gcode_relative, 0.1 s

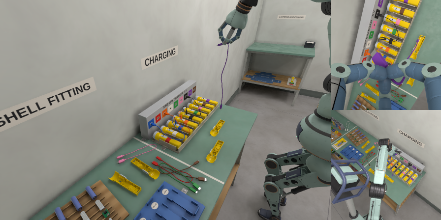R 497 233 496, 40 -8 -91, -89 17 -41, 0, tips 0 -6 131, 7 4 132, -9 3 133. Base. Camera 197 1107 679, 52 -67 -53, -80 -59 -4

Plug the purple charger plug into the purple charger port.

M100 (base) 1.3 -13.7 0.0
